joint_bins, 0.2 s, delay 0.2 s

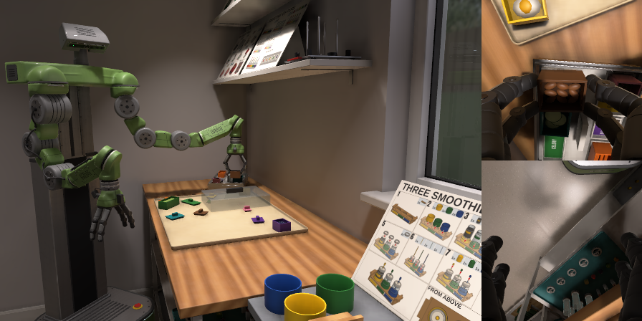R joints 6 -35 68 81 118 150 22, 400 -228 37, 0 0 -100, 0 100 0, 126, tips 18 -74 147, 18 74 147, -18 74 147, -18 -74 147. L joints 47 27 44 40 121 146 98, 450 592 109, -2 -2 -100, -91 -41 2, 49, tips 19 32 146, 18 -33 146, -18 -33 146, -18 32 146. Torso joints 634. Base. Camera 1370 -1128 480, -45 88 -16, 89 46 -1

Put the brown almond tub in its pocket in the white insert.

128 128 128 128 128 128 128 255 128 128 128 128 128 128 128 128 128 128 128 128 128 128 128 128 128 128 128 69 128 128 128 128 128 128 128 128 128 128 128 128 128 128 128 128
